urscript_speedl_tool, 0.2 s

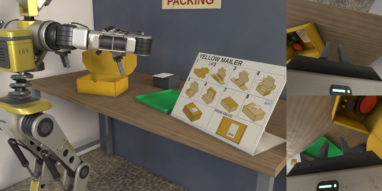R -112 302 1432, 27 96 4, -18 1 98, 37. L -447 299 1604, 15 98 14, -68 0 73, 26. Base. Camera 438, 0 29 96, 100 1 0

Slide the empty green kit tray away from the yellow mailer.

speedl(in_tool([-0.077, -0.101, 0.025, 0.28, 0.02, 1.00]), a=5) # right
rq_move(178) # right
speedl(in_tool([0.000, 0.000, 0.000, 0.00, 0.00, 0.00]), a=5) # left
rq_move(194) # left
set_base([0.000, 0.000, 0.00])
